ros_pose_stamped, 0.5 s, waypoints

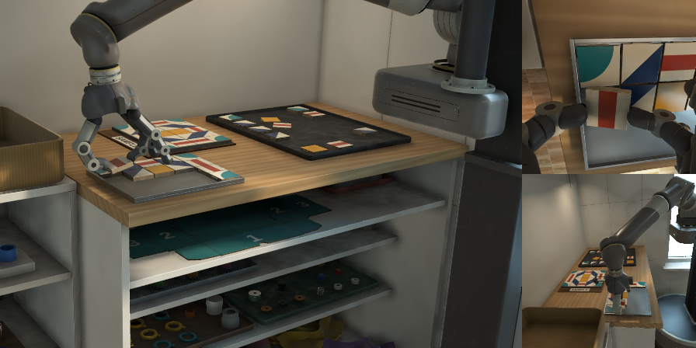R 506 519 40, -3 -13 -99, -9 -99 13, 42, tips 0 -35 158, 30 95 176, 0 30 159, -30 95 176. Base. Camera -820 1243 498, 73 -61 -30, -63 -78 4
pose: {position: {x: 0.5061, y: 0.5195, z: 0.0396}, orientation: {x: 0.997, y: -0.045, z: -0.011, w: 0.067}}
gripper: {position: 0.0415}
thumb: {thumb_x: 0.0000, thumb_y: -0.0352, thumb_z: 0.1579}
index: {index_x: 0.0303, index_y: 0.0948, index_z: 0.1764}
middle: {middle_x: 0.0000, middle_y: 0.0297, middle_z: 0.1592}
ring: {ring_x: -0.0303, ring_y: 0.0950, ring_z: 0.1761}
base: {forward: 0.0000, left: 0.0000, turn_left: 0.000}

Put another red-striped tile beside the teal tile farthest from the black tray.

pose: {position: {x: 0.5001, y: 0.5287, z: 0.0310}, orientation: {x: 0.998, y: -0.014, z: 0.000, w: 0.059}}
gripper: {position: 0.0266}
thumb: {thumb_x: 0.0000, thumb_y: -0.0282, thumb_z: 0.1549}
index: {index_x: 0.0303, index_y: 0.0947, index_z: 0.1765}
middle: {middle_x: 0.0000, middle_y: 0.0217, middle_z: 0.1572}
ring: {ring_x: -0.0303, ring_y: 0.0946, ring_z: 0.1762}
